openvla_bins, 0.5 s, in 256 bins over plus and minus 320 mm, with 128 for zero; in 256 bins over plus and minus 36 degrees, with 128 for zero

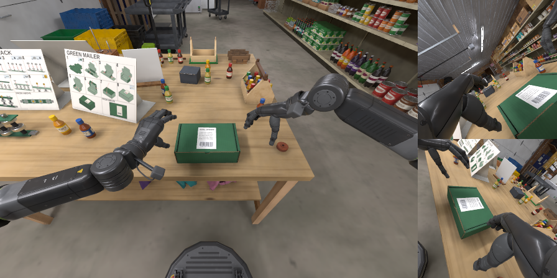R 173 -20 534, -12 73 67, -65 -57 50, 90, tips 15 -6 124, 21 99 126, 4 99 125, -12 100 121, -28 98 105. L -137 -27 539, 27 -3 96, -20 98 9, 90, tips 15 6 125, 21 -99 126, 4 -99 125, -12 -99 122, -28 -100 105. Base. Head 0 46. Camera 1381, 0 -67 -75

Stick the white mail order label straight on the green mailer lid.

161 134 128 125 159 166 238 128 128 128 128 128 128 128 128 128 128 128 128 128 128 128 95 114 134 128 137 137 238 128 128 128 128 128 128 128 128 128 128 128 128 128 128 128 128 128 128 128 128
